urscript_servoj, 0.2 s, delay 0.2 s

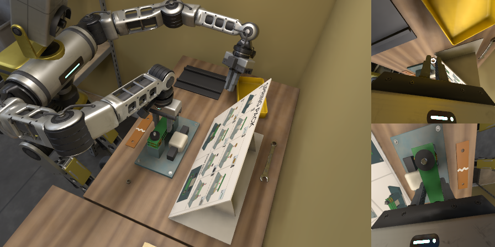R joints 110 11 -102 90 -70 84 -13, 421 4 92, 0 -3 -100, -100 4 0, 35. L joints 102 34 -110 40 -44 91 59, 576 265 97, -8 -49 -87, 82 -53 23, 12. Torso joints 359. Base. Camera 686 -518 823, -21 59 -78, 93 36 2
servoj([1.9256, 0.1977, -1.7835, 1.5691, -1.2288, 1.4695, -0.2200]) # right
rq_move(173) # right
servoj([1.7738, 0.5907, -1.9185, 0.7052, -0.7638, 1.5906, 1.0265]) # left
rq_move(227) # left
set_torso([0.359])
set_base([0.000, 0.000, 0.0000])

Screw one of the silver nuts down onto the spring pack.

servoj([1.9234, 0.1976, -1.7843, 1.5696, -1.2309, 1.4680, -0.2194]) # right
rq_move(117) # right
rq_move(254) # left
set_base([0.000, 0.000, -0.0003])
